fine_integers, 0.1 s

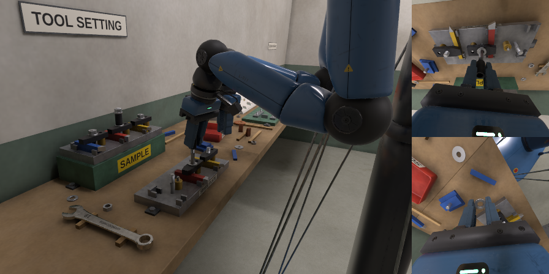R 370 -91 100, 0 0 -100, -87 50 0, 24. L 369 130 129, 25 -7 -97, 25 97 0, 20. Base. Camera 46 718 375, 41 -85 -33, -90 -44 3
37041,-9073,9980,15711,-27190,25,2425,36884,12996,12902,3681,28590,-493,1999,0,0,0

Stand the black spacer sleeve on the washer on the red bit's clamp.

37036,-9071,9983,15711,-27190,25,1821,36878,13002,11098,3683,28596,-488,1217,0,-7,0
